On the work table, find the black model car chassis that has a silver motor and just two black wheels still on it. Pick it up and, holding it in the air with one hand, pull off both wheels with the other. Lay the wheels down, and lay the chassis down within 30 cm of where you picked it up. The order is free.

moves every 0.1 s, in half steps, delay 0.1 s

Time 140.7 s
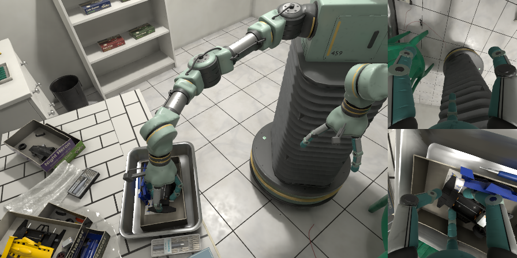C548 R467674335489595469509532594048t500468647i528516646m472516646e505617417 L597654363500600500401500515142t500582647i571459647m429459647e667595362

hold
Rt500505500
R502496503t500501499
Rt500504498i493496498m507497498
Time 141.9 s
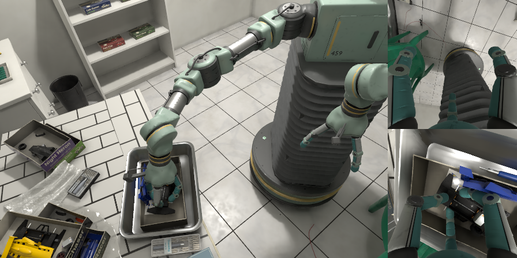C548 R467674335489594469509532594031t500483642i526509645m475508645e505617417 L597654363500600500401500515142t500582647i571459647m429459647e667595362

hold
R504492505t500497501i489499497m512500497 Lt500492500i493504500m507504500
R504488505t500499501i487498496m514499496 Lt500488500i489506500m511506500
R504478505t500501500i486497495m515498495 Lt500489500i490506500m510506500
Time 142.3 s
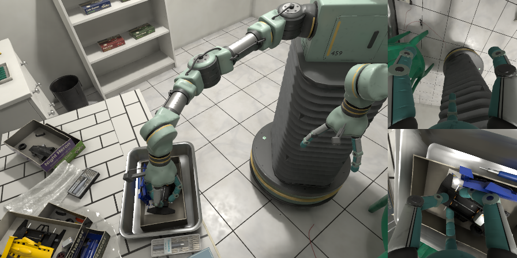C548 R467674335489594469509532594031t500483642i526509645m475508645e505617417 L597654363500600500401500515142t500580647i570460647m430460647e667595362

R505470504i485497495 Lt500491500i491505500m509505500
R507456502 Lt500494500i490506500m510506500
R507446502 Lt500495500i490506500m510506500
R508438504 Lt500495500i491505500m509505500
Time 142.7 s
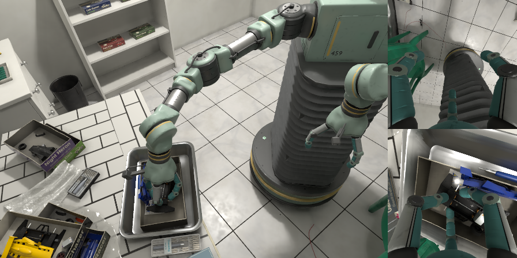C548 R467671335489594469509532594031t500483643i526509645m475509645e504615418 L597654363500600500401500515116t500567647i557467647m444467647e667595362

R508436504 Lt500493500i490506500m510506500
R508446504 Lt500492500i490506500m510506500
R505458504 Lt500492500i490506500m510506500
R505474504 Lt500492500i490506500m510506500
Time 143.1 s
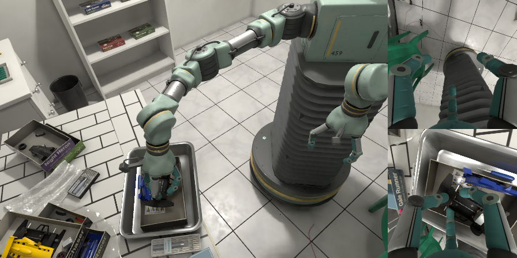C548 R468662335489594469509532594031t500483643i526509645m475509645e503610418 L597654363500600500401500515092t500559647i545474647m455474647e667595362

Lt500492500i490506500m510506500
Lt500491500i489506500m511506500
Lt500490500i489506500m511506500
Lt500488500i490506500m510506500
